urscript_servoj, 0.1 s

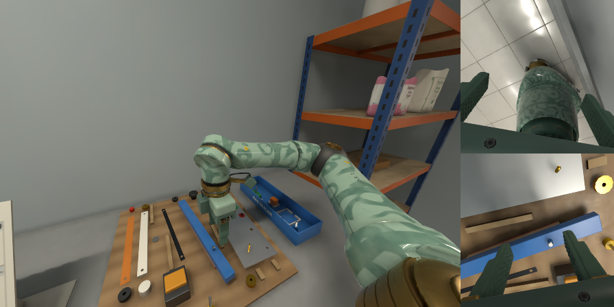R joints 121 62 -90 123 -119 119 -49, 461 -267 96, 1 -1 -100, -94 33 -1, 60. L joints 63 96 -36 144 141 -116 119, 330 350 63, -7 0 -100, 49 -87 -3, 110. Torso joints 154. Base. Head -46 20. Camera 221 -67 425, 65 -67 -35, -72 -70 0
servoj([2.1148, 1.0866, -1.5711, 2.1530, -2.0819, 2.0707, -0.8614]) # right
rq_move(115) # right
servoj([1.1012, 1.6711, -0.6326, 2.5121, 2.4651, -2.0172, 2.0692]) # left
rq_move(0) # left
set_torso([0.154])
set_base([0.000, 0.000, 0.0000])
set_head([-0.7995, 0.3547])

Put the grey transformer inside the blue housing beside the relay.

servoj([2.0724, 0.9294, -1.5238, 2.1494, -2.0648, 2.0486, -0.6899]) # right
rq_move(105) # right
servoj([1.1016, 1.6719, -0.6335, 2.5117, 2.4645, -2.0150, 2.0670]) # left
set_base([0.000, 0.000, 0.0006])
